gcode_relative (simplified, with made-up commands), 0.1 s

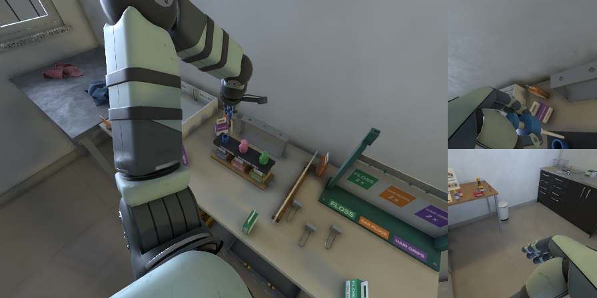R 468 -372 1325, 63 -26 -73, -57 -79 -21, 81, tips 13 -10 103, 18 89 104, 3 90 105, -11 90 102. L 408 511 1057, -1 -1 -100, -48 -88 1, 24, tips 13 -21 104, 18 -57 105, 3 -58 105, -10 -52 102. Base. Head 58 50. Camera 94 67 1516, 34 54 -77, 85 -53 0

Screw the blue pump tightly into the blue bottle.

T2 G91 G1 X-5.1 Y2.8 Z-0.2 A0.0 B0.0 C0.0 S9.2
T2 M100 (thumb) -0.8 1.8 1.0
T2 M100 (index) -0.3 -1.7 0.7
T2 M100 (middle) -0.5 -1.0 0.1
